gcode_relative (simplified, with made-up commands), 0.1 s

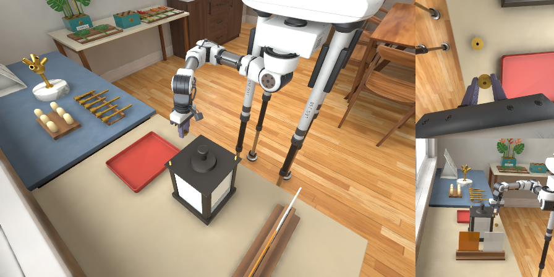R 573 -212 74, 6 -4 -100, 99 13 5, 26. Base. Camera 995 247 662, -55 -43 -71, -61 79 -1

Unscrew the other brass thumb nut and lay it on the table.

G91 G1 X-0.9 Y-0.2 Z-14.2 A0.3 B0.3 C-1.0 S0.5
